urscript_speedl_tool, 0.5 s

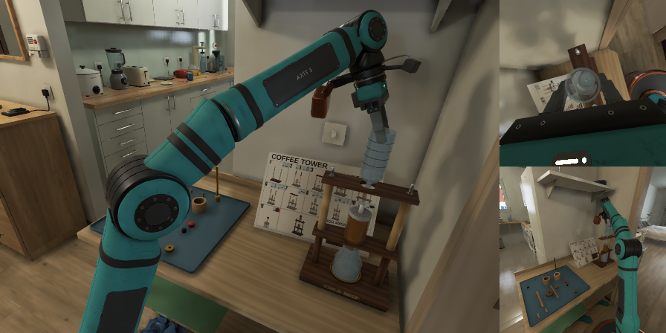R 323 197 601, 36 91 -22, -51 0 -86, 57. Base. Camera 676, 2 44 90, 100 -4 0

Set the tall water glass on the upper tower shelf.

speedl(in_tool([-0.010, 0.000, 0.021, 0.00, 0.00, 0.00]), a=5)
rq_move(145)
set_base([0.000, 0.000, 0.000])
